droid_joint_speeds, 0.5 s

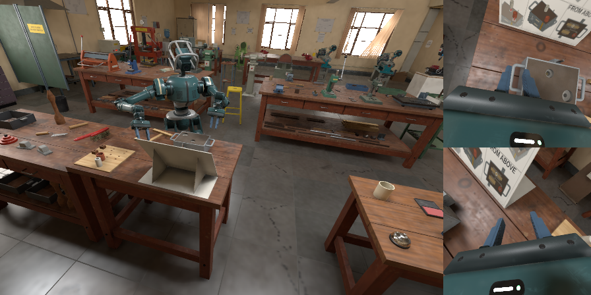R joints 46 70 -39 101 -121 57 1, 579 -415 145, 74 2 -67, 30 -90 31, 54. L joints 79 5 -43 54 -127 82 -3, 681 21 213, 44 -36 -82, -62 -79 1, 24. Torso joints 377. Base. Camera 1792 -458 788, -77 38 -52, 41 91 6

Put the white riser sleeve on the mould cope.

[0.04, -0.12, 0.04, -0.14, -0.33, 0.25, 0.65, 0.51, 0.00, 0.00, 0.00, 0.00, 0.00, 0.00, 0.00, 0.78, 0.000, 0.000, 0.000, 0.000]
